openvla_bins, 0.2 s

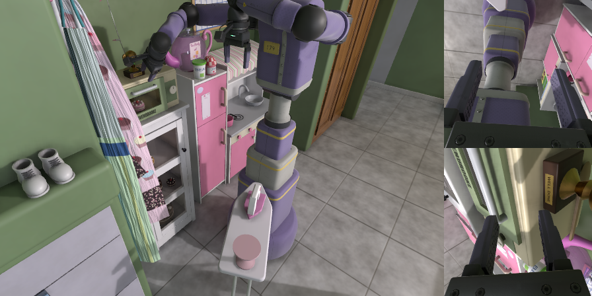R -286 -284 979, -49 34 80, -56 -83 1, 39. L 47 -281 833, 0 80 60, -75 -40 53, 68. Camera 1445, 1 -80 -60

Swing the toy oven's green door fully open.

124 132 135 130 127 130 146 128 127 129 128 128 128 255
